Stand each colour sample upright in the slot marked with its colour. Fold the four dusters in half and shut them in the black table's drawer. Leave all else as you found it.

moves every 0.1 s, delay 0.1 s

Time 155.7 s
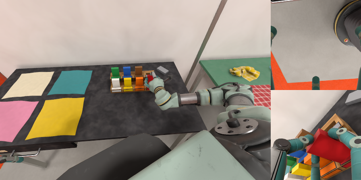C549 R528628391485518597513598484039t500487646i531517649m469517649e601593320 L376625262500600500588500548142t500582647i571459647m429459647e361551195 E472549

R501505510506505505500
hold
R501500502
hold
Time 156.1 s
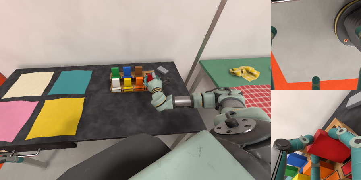C549 R529630395491509599506599491039t500487646i531517649m469517649e597598320 L376625262500600500588500548142t500582647i571459647m429459647e361551195 E472549

hold
hold
R501500500499501500500
R501502500
R501503500499502499500
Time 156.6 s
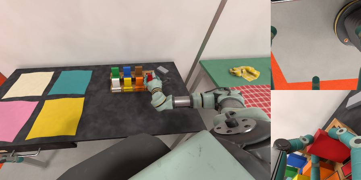C549 R529631396491510599506599491039t500487646i531517649m469517649e597599320 L376625262500600500588500548142t500582647i571459647m429459647e361551195 E472549

R500504500
R500503499
R500503499500500500500
R500502499
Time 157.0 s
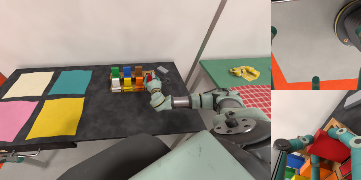C549 R529632396493511599507599490039t500487646i531517649m469517649e596600320 L376625262500600500588500548142t500582647i571459647m429459647e361551195 E472549

R500502499
R500501499
R501502499500500501500
R502503499500500502500
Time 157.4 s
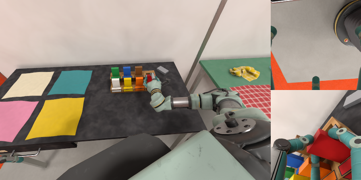C549 R528633396493511599507599490039t500487646i531517649m469517649e596600320 L376625262500600500588500548142t500582647i571459647m429459647e361551195 E472549

R503503499500500503500
R503502499
hold
hold
